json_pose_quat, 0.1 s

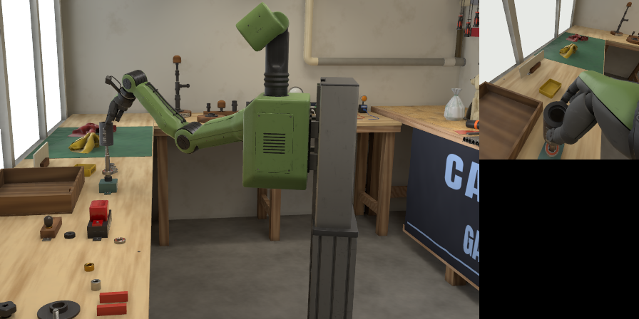R 701 -444 249, 42 17 -89, 37 -93 -1, 29, tips 14 16 125, 14 75 125, 6 45 63, -10 43 56. Base. Camera -51 1404 565, 14 -97 -22, -99 -14 1
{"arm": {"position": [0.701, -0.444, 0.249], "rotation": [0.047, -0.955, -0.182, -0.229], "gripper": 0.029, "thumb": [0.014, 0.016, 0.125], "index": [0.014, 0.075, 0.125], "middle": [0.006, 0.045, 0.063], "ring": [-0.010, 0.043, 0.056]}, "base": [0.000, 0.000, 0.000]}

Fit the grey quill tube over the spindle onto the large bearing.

{"arm": {"position": [0.700, -0.443, 0.216], "rotation": [0.046, -0.957, -0.171, -0.230], "gripper": 0.014, "thumb": [0.018, 0.044, 0.118], "index": [0.018, 0.048, 0.118], "ring": [-0.010, 0.042, 0.056]}}
